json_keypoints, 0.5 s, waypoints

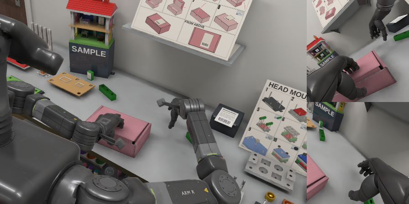R 656 -181 87, 15 21 -97, 92 33 21, 69, tips 15 10 125, 21 103 125, 4 83 126, -12 82 121, -28 86 109. L 472 -32 74, 43 -1 -90, -90 -7 -43, 59, tips 15 -12 125, 21 -85 125, 4 -87 125, -12 -85 121, -27 -83 109. Base. Camera -232 -383 793, 78 25 -58, 39 -91 13
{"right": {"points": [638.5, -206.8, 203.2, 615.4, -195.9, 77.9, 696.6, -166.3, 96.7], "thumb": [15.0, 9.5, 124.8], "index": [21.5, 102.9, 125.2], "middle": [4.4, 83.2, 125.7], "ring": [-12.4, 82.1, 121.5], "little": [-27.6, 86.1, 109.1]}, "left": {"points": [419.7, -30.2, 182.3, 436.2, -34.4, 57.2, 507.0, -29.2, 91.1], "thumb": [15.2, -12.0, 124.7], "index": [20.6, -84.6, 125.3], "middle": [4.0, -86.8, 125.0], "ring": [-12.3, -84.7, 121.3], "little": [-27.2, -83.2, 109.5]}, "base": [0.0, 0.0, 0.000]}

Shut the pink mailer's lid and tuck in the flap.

{"right": {"points": [630.1, -322.5, 191.7, 688.1, -324.8, 82.0, 734.7, -328.8, 125.0], "thumb": [14.9, 27.4, 124.6], "index": [21.5, 104.5, 124.6], "middle": [4.4, 66.1, 125.8], "ring": [-12.4, 66.1, 121.6], "little": [-27.7, 69.7, 109.3]}, "left": {"points": [419.0, -29.8, 165.2, 437.6, -34.2, 40.6, 506.9, -29.0, 74.7], "thumb": [15.3, -11.3, 124.7], "index": [21.5, -81.3, 125.3], "middle": [4.1, -85.2, 124.9], "ring": [-12.3, -82.6, 121.1], "little": [-27.8, -84.6, 109.5]}, "base": [-0.2, 0.0, 0.000]}
